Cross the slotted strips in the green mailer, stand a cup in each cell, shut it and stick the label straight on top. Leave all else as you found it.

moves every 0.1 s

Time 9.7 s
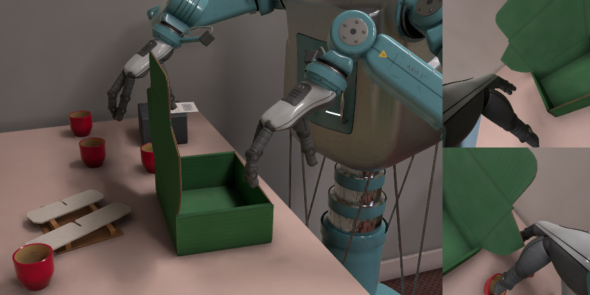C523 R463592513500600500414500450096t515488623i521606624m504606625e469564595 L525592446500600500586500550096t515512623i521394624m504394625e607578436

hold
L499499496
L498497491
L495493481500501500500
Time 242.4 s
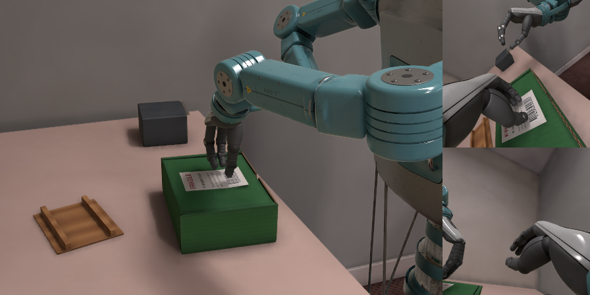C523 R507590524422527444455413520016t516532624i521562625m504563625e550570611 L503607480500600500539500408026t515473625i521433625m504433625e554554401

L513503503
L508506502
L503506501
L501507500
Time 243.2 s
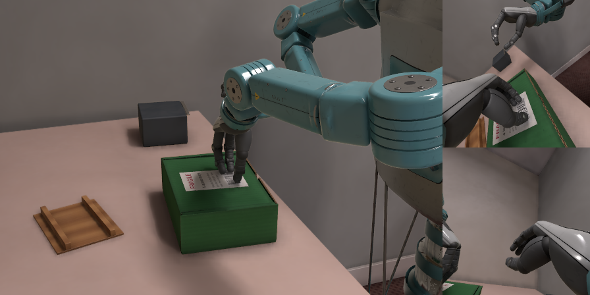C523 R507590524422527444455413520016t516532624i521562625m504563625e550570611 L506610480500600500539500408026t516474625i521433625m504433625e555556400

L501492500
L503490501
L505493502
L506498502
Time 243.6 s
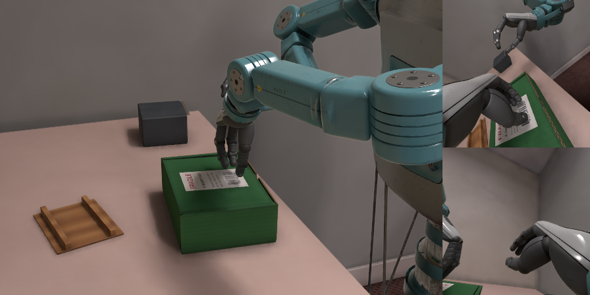C523 R507590524422527444455413520016t516532624i521562625m504563625e550570611 L508607481500600500539500408026t515473625i521433625m504433625e555554399

L507502501
L505505500
L502507500
L500507500e500500501
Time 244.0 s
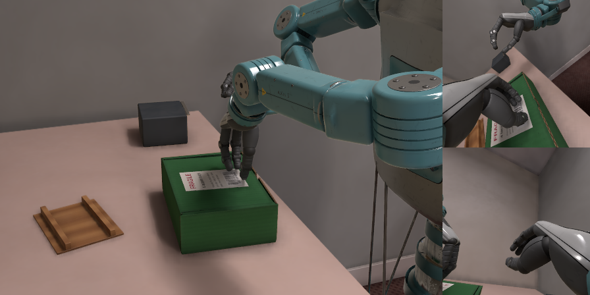C523 R507590524422527444455413520016t516532624i521562625m504563625e550570611 L509609481500600500539500408026t515474625i521433625m504433625e556555398

L500507500
L500505500
hold
Lt501500500
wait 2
Rt500493500i500507500m500506500 L500499500t501506500i500494500m499494501
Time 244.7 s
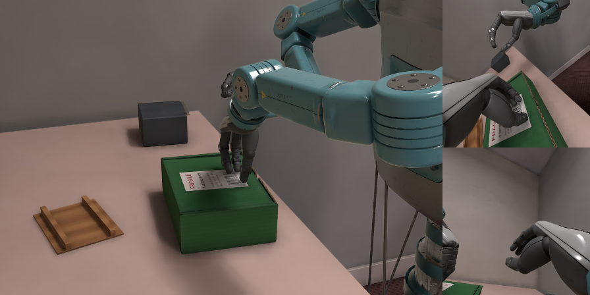C523 R507590524422527444455413520016t516532624i521562625m504563625e550570611 L509610481500600500539500408026t515474625i521433625m504433625e556555399

Rt500488500i500512500m500512500 L500494500t501513499i500487499m499487500
Rt500483500i500517500m500516500 L500484500t500518499i500482499m499481499
Rt500483500i500516500m500516500 L501477498500499500500t500517500i500483500m500483500
L502474486500495500500
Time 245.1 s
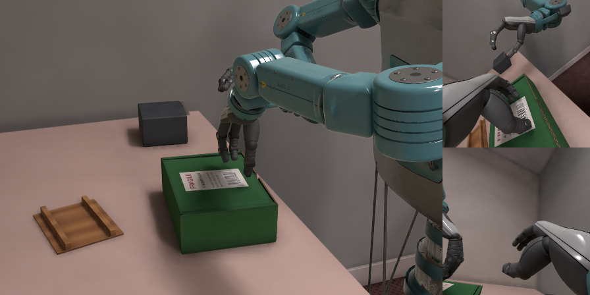C523 R507590524422527444455413520049t515515624i521579625m504579625e550570611 L510605481500600500539500408060t515490624i521415625m503415625e556552398

L503475472499491499500
L504480458498488498500
L505487449498486498500e526486466
L506492445498484498500e530488465
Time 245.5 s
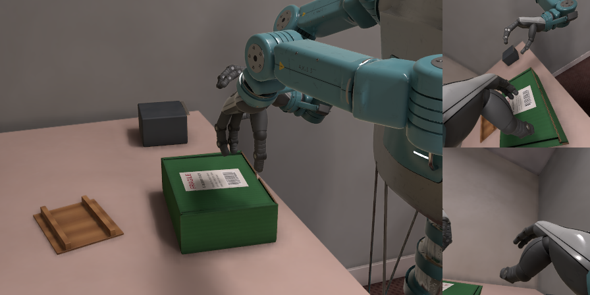C523 R507590524422527444455413520060t515509624i521584625m504584625e550570611 L511596465502600498554497416070t515496624i521411625m504410626e564546386

L506494445498484498500e532491468
L506495450498485498500
L505495457498487499500
L504496469498491499500
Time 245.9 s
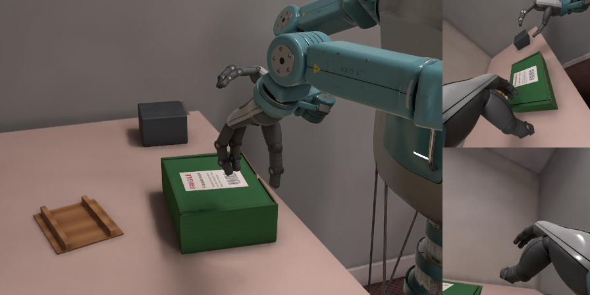C523 R507590524422527444455413520060t515509624i521584625m504584625e550570611 L514594446504600497569495428070t515496624i521411625m504410626e577544374

L502497480498495499500
L501499490499497499500
hold
hold
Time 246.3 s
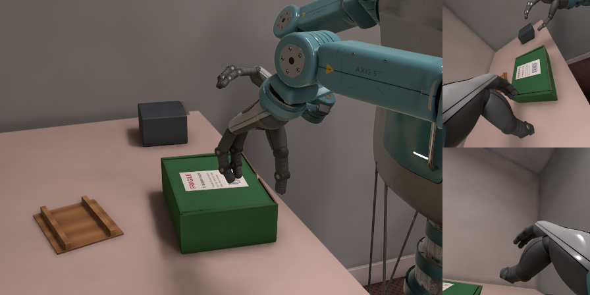C523 R507590524422527444455413520060t515509624i521584625m504584625e550570611 L515593438505600495574493433070t515496624i521411625m504410626e580543372

hold
hold
hold
hold
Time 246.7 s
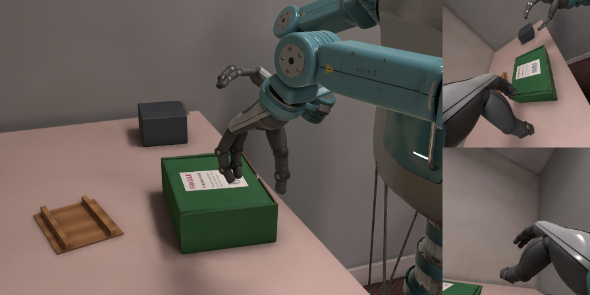C523 R507590524422527444455413520060t515509624i521584625m504584625e550570611 L515593438506600495574493433070t515496624i521411625m504410626e580543372

hold
hold
hold
hold
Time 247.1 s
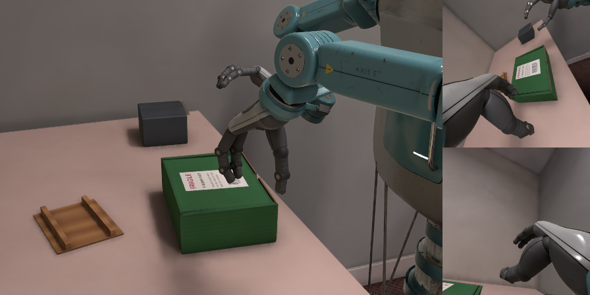C523 R507590524422527444455413520060t515509624i521584625m504584625e550570611 L515593438506600495574493433070t515496624i521411625m504410626e580543372

done
